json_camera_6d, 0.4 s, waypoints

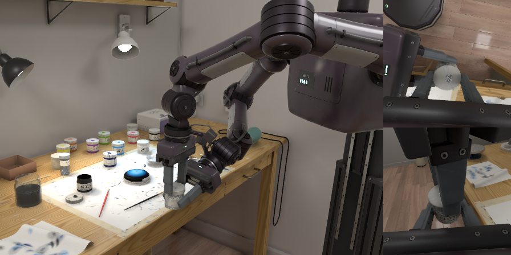R -43 182 992, -67 55 -50, -70 -23 68, 46. L -42 144 979, -5 96 27, -50 21 -84, 51. Camera 576, 5 -96 -28
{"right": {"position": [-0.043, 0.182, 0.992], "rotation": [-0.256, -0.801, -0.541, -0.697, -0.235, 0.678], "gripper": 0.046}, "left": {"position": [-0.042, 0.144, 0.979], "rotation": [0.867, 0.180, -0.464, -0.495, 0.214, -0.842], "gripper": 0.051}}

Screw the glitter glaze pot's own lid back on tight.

{"right": {"position": [-0.043, 0.181, 0.992], "rotation": [-0.251, -0.806, -0.535, -0.691, -0.238, 0.683], "gripper": 0.037}, "left": {"position": [-0.042, 0.145, 0.980], "rotation": [0.231, 0.289, -0.929, -0.972, 0.019, -0.235], "gripper": 0.042}}
